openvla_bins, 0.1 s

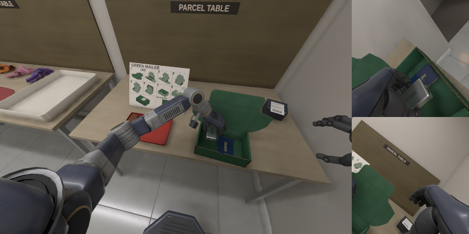R 409 65 352, 1 6 100, 2 -100 6, 75, tips 15 2 124, 21 92 125, 4 92 125, -12 92 122, -27 93 107. L 182 73 629, 5 56 83, -95 -22 21, 43, tips 15 -18 124, 20 -76 125, 4 -76 125, -13 -76 121, -27 -72 109. Base. Head 11 46. Camera 1449, 0 -69 -72

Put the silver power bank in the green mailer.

128 128 128 128 128 128 199 128 128 128 128 128 128 128 128 128 128 128 128 128 128 128 129 137 136 128 127 127 74 128 128 128 128 128 128 128 128 128 128 128 128 128 128 128 128 128 128 128 128
